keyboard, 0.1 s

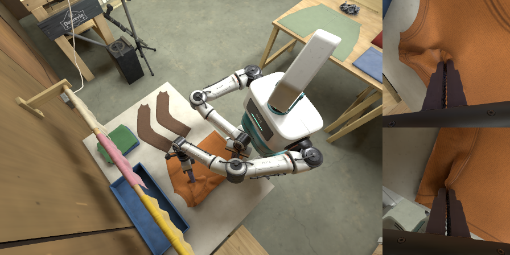R 211 1132 333, 0 100 0, -92 0 40, 3. L -33 1121 197, 23 82 -53, -14 57 81, 4. Base. Camera 1152, -3 91 42, 100 4 0

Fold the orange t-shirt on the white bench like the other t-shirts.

R> d1 r3 w1 e2 x3 L> a1 x3
